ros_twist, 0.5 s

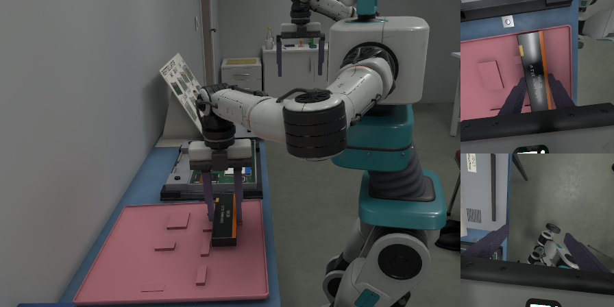R 299 -378 219, 0 0 -100, -96 -29 0, 128. L 328 345 37, -2 -1 -100, -95 -30 2, 50. Base. Camera 19 1152 503, 32 -88 -35, -94 -32 -4

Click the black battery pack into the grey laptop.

right_twist: {linear: {x: 0.000, y: 0.000, z: 0.000}, angular: {x: 0.00, y: 0.00, z: 0.00}}
right_gripper: {position: 0.128}
left_twist: {linear: {x: -0.002, y: -0.001, z: -0.001}, angular: {x: 0.00, y: 0.00, z: 0.00}}
left_gripper: {position: 0.036}
cmd_vel: {linear: {x: 0.000, y: 0.000}, angular: {z: 0.000}}
